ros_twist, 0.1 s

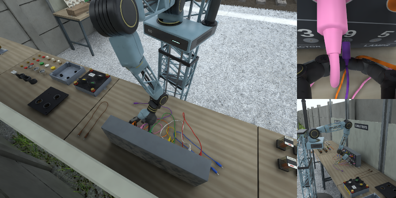R 578 227 46, 64 -1 -77, 19 -97 18, 0, tips 0 -12 155, 30 106 172, 0 9 158, -30 100 174. Camera 781 546 855, -43 -45 -78, -70 71 -3

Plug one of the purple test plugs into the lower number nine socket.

twist: {linear: {x: 0.013, y: 0.001, z: -0.001}, angular: {x: 0.00, y: 0.00, z: 0.00}}
gripper: {position: 0.000}
thumb: {thumb_x: 0.000, thumb_y: 0.000, thumb_z: 0.000}
index: {index_x: 0.000, index_y: 0.000, index_z: 0.000}
middle: {middle_x: 0.000, middle_y: 0.000, middle_z: 0.000}
ring: {ring_x: 0.000, ring_y: 0.000, ring_z: 0.000}
